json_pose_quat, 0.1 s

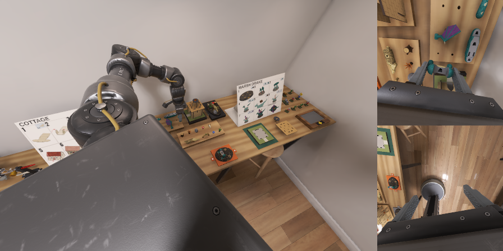R 513 -279 449, 0 0 -100, 0 -100 0, 110. L 418 544 112, 1 0 -100, 45 89 0, 58. Base. Head 50 53. Camera 97 58 760, 39 47 -80, 77 -64 0
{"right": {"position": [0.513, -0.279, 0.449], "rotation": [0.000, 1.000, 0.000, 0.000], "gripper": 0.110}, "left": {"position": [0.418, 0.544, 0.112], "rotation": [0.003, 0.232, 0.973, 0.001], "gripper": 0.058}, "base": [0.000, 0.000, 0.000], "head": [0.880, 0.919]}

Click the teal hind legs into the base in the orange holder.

{"right": {"position": [0.513, -0.280, 0.449]}, "left": {"position": [0.427, 0.502, 0.141], "rotation": [-0.001, 0.387, 0.922, 0.002], "gripper": 0.048}}
